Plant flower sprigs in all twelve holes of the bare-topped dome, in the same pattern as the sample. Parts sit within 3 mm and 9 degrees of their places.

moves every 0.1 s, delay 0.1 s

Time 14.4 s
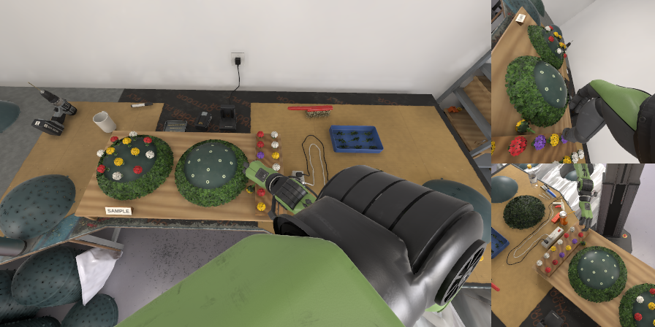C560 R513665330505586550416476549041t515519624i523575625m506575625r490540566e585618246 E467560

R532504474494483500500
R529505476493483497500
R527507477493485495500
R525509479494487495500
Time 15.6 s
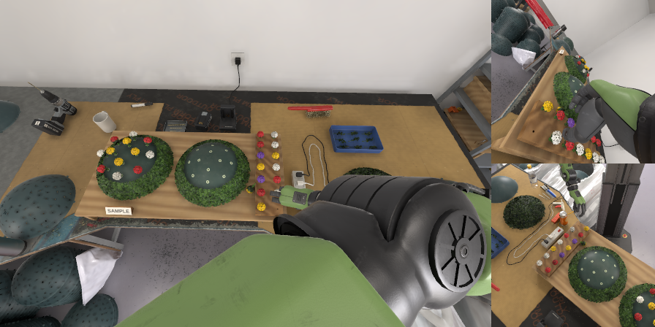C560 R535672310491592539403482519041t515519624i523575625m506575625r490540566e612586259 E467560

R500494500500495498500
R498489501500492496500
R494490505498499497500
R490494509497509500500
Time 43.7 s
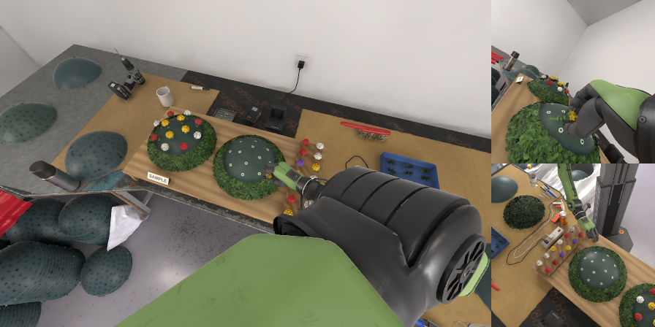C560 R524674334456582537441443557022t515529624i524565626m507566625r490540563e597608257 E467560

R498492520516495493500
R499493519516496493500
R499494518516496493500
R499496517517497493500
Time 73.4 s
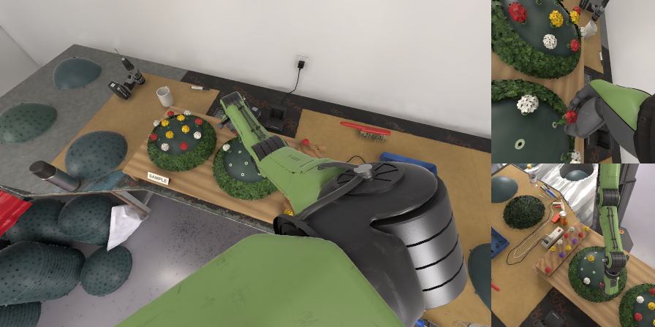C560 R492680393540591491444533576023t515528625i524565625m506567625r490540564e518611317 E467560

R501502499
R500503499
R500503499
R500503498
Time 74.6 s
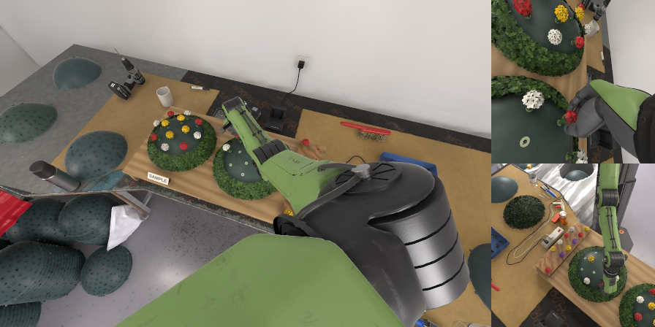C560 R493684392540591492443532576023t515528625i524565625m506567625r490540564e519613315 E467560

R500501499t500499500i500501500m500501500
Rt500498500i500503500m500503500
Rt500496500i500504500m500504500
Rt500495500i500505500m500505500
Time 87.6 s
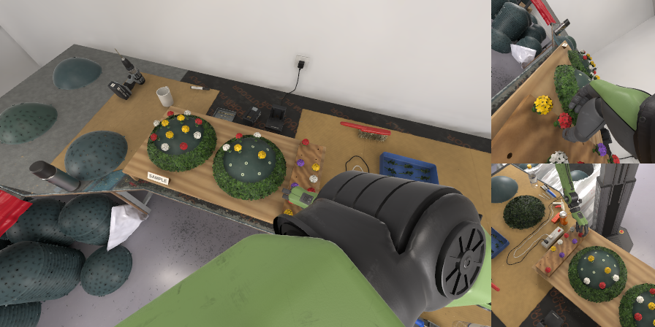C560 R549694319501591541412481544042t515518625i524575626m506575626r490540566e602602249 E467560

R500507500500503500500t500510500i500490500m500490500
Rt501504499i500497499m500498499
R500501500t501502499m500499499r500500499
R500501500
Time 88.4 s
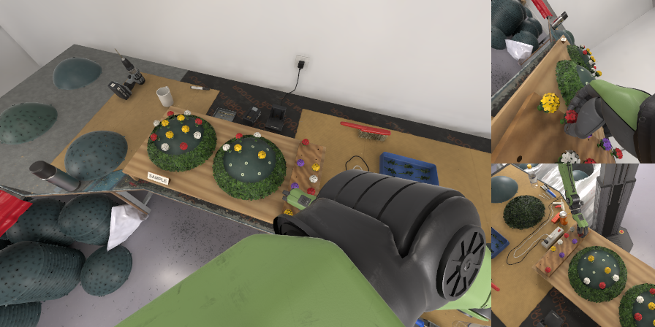C560 R549697319503591540415481548023t515528625i524566625m506567626r490540564e598605247 E467560

R500487500500496499500
R496479502500493497500
R489475503501492495500
R476474507504494494500
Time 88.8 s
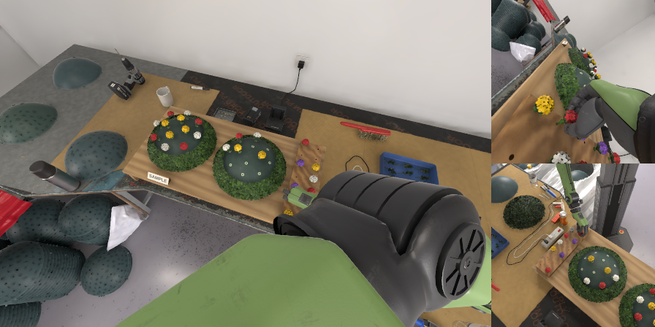C560 R549694319502591540412482545023t515528625i524566625m506567626r490540564e602601250 E467560

R464476511507496492500
R456478513509499491500t499502499
R452482514510501491500
R451486516508501490500
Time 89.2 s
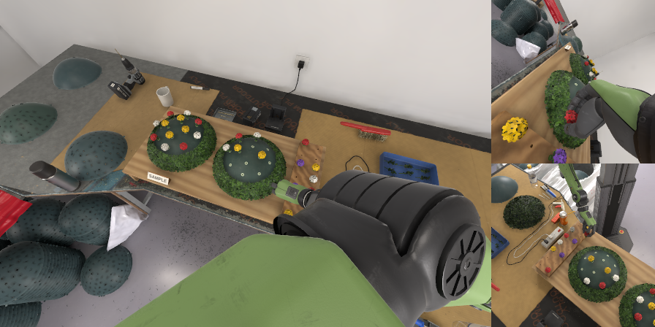C560 R536682323510587549408489537023t515528624i524566625m506567626r490540564e599605249 E467560

R452488518506501489500m500499499
R452490520502499488500
R451491521499497488500
R452492521497494489500
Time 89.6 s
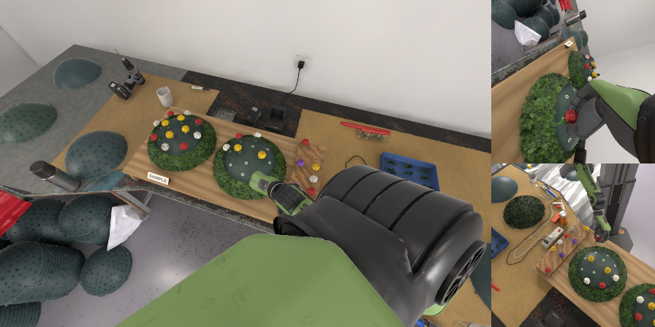C560 R518677330521580556407499537023t514528624i524566625m506567625r490540564e574624243 E467560

R452494522496492490500
R453496523496491492500
R453497523496490493500
R457499522496490494500
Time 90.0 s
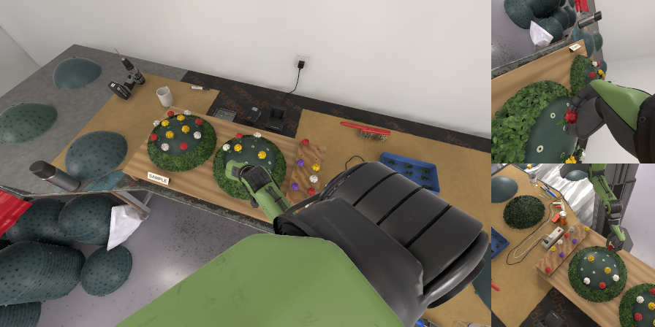C560 R496674341529578555405517527023t514528624i524566625m506567625r490540564e547634252 E467560

R462503521496490494500
R472509518497491494500
R482513515498493495500
R493513509499496496500
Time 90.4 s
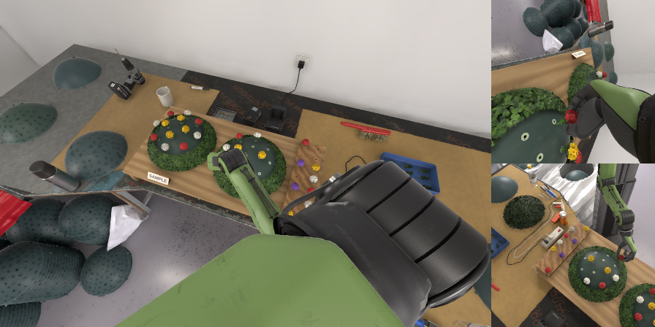C560 R480675350529579555404527512023t514528624i524566625m506567625r490540564e530635264 E467560

R500510504
R502506501
hold
hold
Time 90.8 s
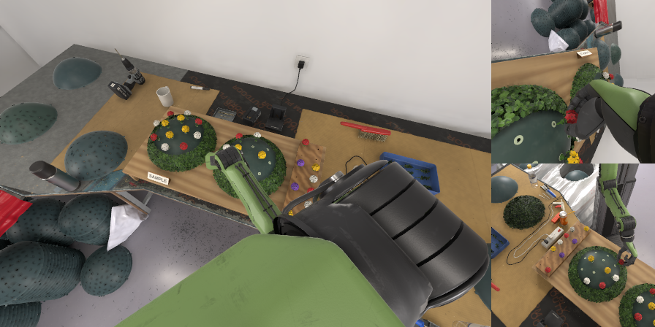C560 R479680353530578555405530509023t514528624i524566625m506567625r490540564e527635267 E467560

hold
R501501500499502501500
R502502500499505503500
R502502500499504502500
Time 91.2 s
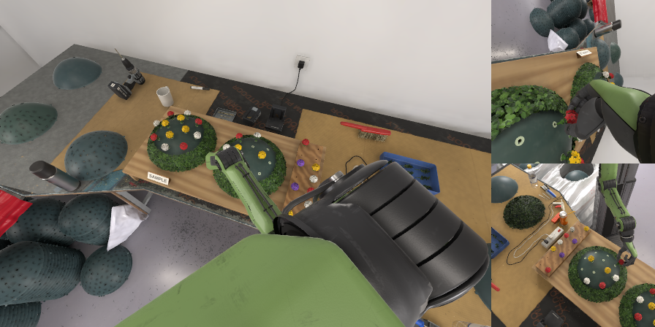C560 R479680353530579554405529510023t514528624i524566625m506567625r490540564e527635267 E467560

R501502501
R500502502500501500500
R500503502
R501503501
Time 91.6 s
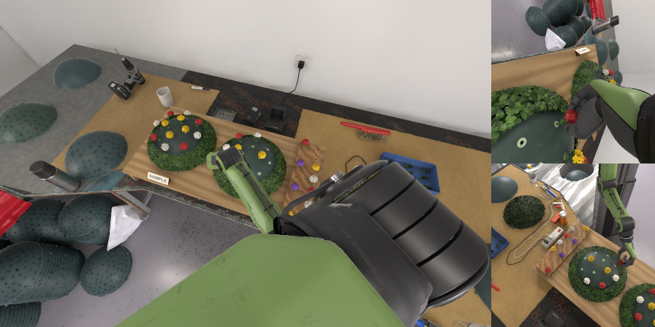C560 R480681354531579552405528513023t514528624i524566625m506567625r490540564e528635268 E467560

R502503500t501501500
hold
hold
hold
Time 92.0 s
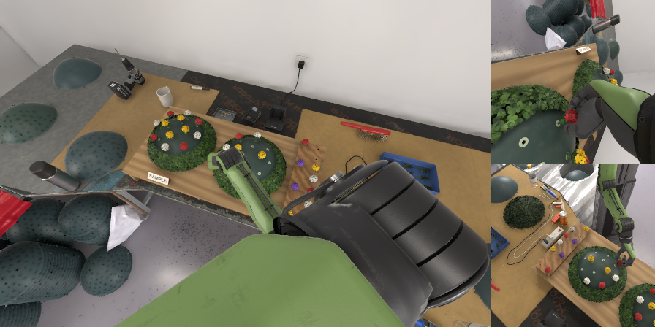C560 R480682354531579552405528514024t515528624i524566625m506567625r490540564e528635268 E467560

R501503501501501501500t500502500
R503506502
R504508502501501500500
R504506501t500501500
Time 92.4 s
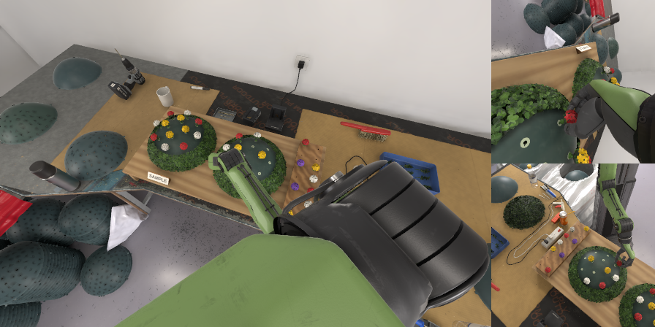C560 R481683354531579553405527515023t515528624i524566625m506567625r490540564e529635268 E467560

R502503500500501500500m500499500
Rt500499500i500501500m500501500
Rt500498500i500503500m500503500
Rt500496500i500504500m500504500
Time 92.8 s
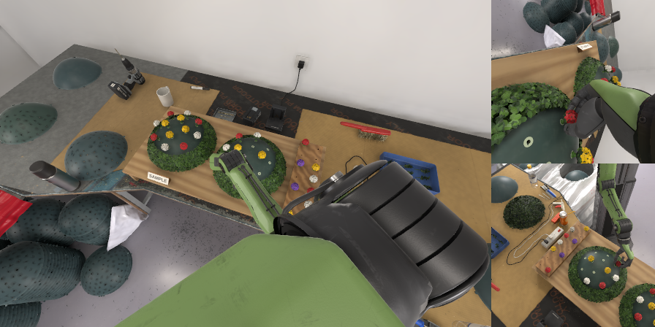C560 R482685354531579553405527516024t515528625i524567625m506567625r490540564e530635268 E467560

Rt500494500i500505500m500505500
Rt500493500i500506500m500506500r500500501
Rr500500502
hold
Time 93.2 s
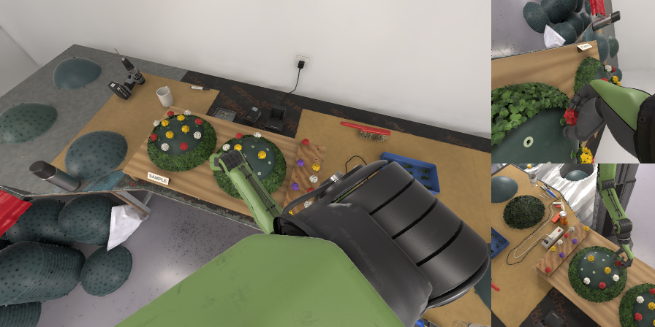C560 R482685354531579553405527516037t515521625i524573625m506573625r490540564e530635268 E467560

R499498500
R496492498500499500500t500499500
R494485495499498500500
R501477487501501503500
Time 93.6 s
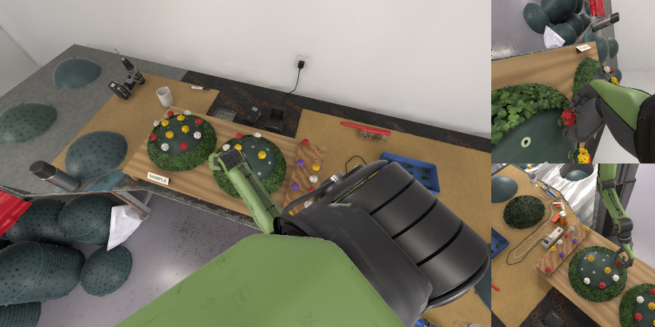C560 R481683354531579553405527515041t515519625i524575625m506575625r490540566e529635268 E467560

R513473480503504505500
R531480474504507506500
R544489473505508505500
R551497474506508505500
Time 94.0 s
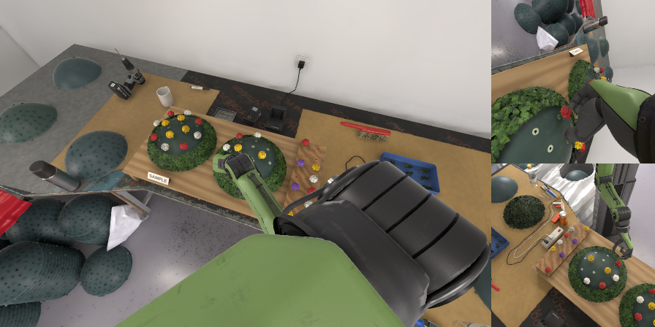C560 R489674345529579554405520522041t515519625i524575625m506575625r490540566e536636259 E467560

R553501476507507506500
R554503477507506508500
R554504478506504511500
R553505479504500513500
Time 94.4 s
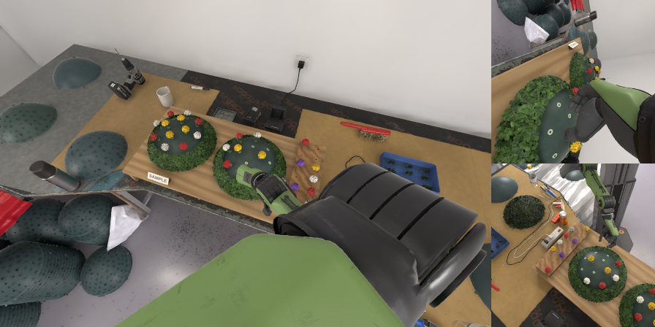C560 R511674335526577559406507533041t515519625i524575625m506575625r490540566e563630245 E467560

R551506481500496513500
R551507482495493512500
R550508483490491511500
R551509483487490508500
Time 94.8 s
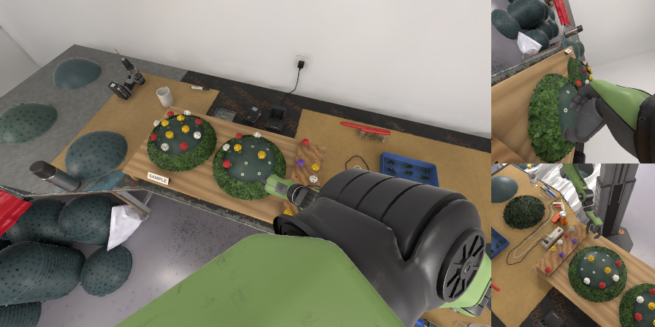C560 R532677326507582557404490526041t515519625i524575625m506575625r490540566e596608248 E467560

R551511483485490505500
R551513483486492505500
R549514484489495507500
R544514485494499508500
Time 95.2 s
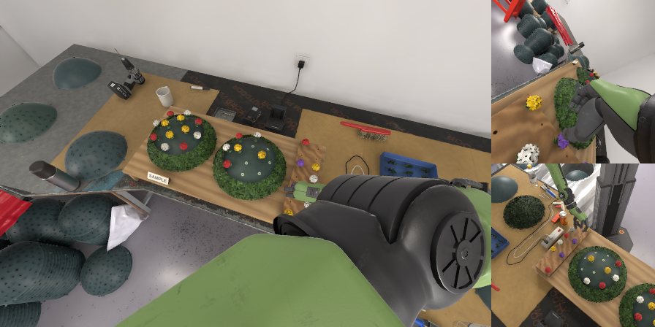C560 R553682318493592540402485516041t515519625i524575625m506575625r490540566e612585264 E467560

R536514486498503507500
R522514490500506505500
R509512495501507503500
R502508498501505501500
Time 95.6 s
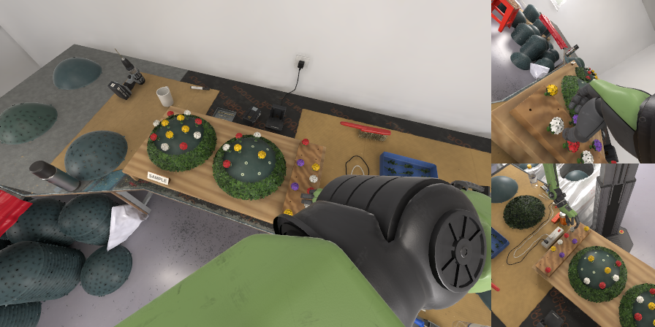C560 R566688313485592537405476521041t515519625i524575625m506575625r490540566e612585262 E467560

hold
hold
hold
R500505500500503500500
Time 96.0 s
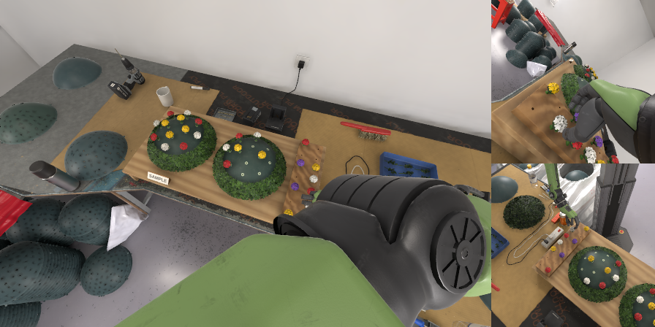C560 R566689313486591538406476524041t515519625i524575625m506575625r490540566e611588258 E467560

R499511500500507500500
R498515499500509500500
R498515499500509500500t500505500i500497500m500496500
R499513500500507499500t500513500i500489500m500488500
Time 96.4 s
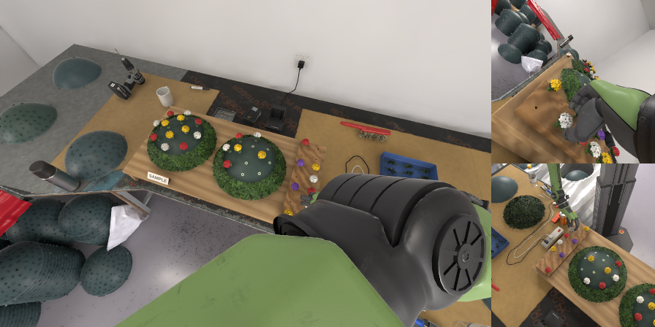C560 R566694313490591539409476533041t515519625i524575625m506575625r490540566e608592255 E467560

R500509500500504499500i500489500
R500504500500502500500t500501499i500495500m500496500
Rt500501499i499502500
Rt501501499r500500499
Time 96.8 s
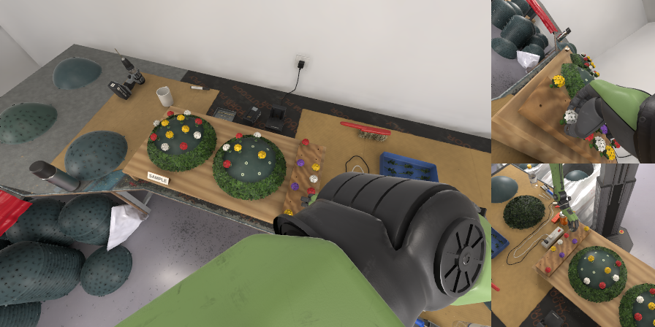C560 R566697313493591540411476538025t514526624i524566625m506566626r490540566e605596252 E467560

R500500500t501503500i499500500m500499500
Ri500499500
Rt500502500r500500499
hold
hold
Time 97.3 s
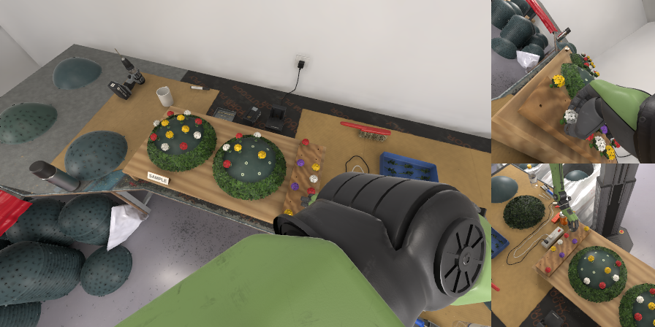C560 R566697313493591540411476538024t515528624i524567625m507567626r490540564e605597252 E467560

R500494500500497500500
R499488501500494500500
R494481503501490499500
R486477505501489499500
